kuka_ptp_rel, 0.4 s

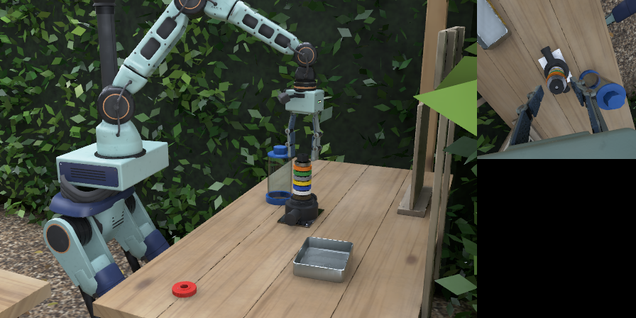R joints -32 33 -16 89 10 60 120, 535 186 965, 0 0 -100, -96 28 0, 66. Torso joints 336. Base. Camera 877 -1241 1344, -34 90 -26, 93 35 -1

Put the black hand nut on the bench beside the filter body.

PTP_REL {A1 -5.66, A2 1.22, A3 -8.37, A4 0.12, A5 5.75, A6 0.73, A7 34.66}
GRIP(25.5)
